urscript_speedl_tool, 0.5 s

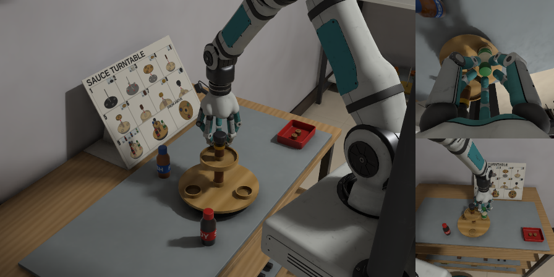R 34 779 1191, 0 100 0, 95 0 -31, 35, tips 0 -25 147, 24 -8 146, 15 21 147, -15 21 147, -24 -8 146. Base. Camera 931, 0 55 84, 100 0 0

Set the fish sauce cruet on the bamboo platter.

speedl(in_tool([-0.009, -0.038, -0.061, 0.00, 0.00, -0.08]), a=5)
rq_move(201)
set_thumb([0.000, 0.000, 0.000])
set_index([-0.002, 0.000, 0.000])
set_middle([-0.002, -0.004, 0.000])
set_ring([0.001, -0.002, 0.000])
set_little([0.002, 0.001, 0.002])
set_base([0.000, 0.000, 0.000])
